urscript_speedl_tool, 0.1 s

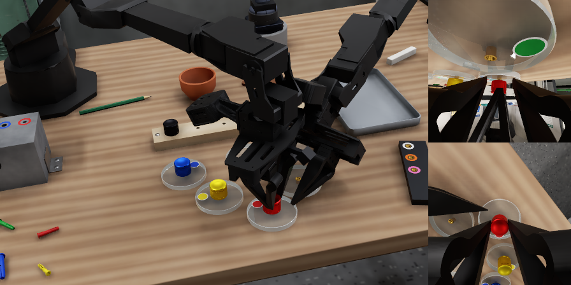R 35 504 579, 0 100 0, -52 0 -86, 24. L 54 516 601, -53 57 -62, 76 0 -65, 36. Camera 1258, -5 57 82, 100 9 0

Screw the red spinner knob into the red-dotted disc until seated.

speedl(in_tool([0.008, 0.001, 0.007, -0.01, 0.03, -1.56]), a=5) # right
rq_move(106) # right
speedl(in_tool([0.000, 0.000, 0.000, 0.00, 0.00, 0.00]), a=5) # left
rq_move(116) # left
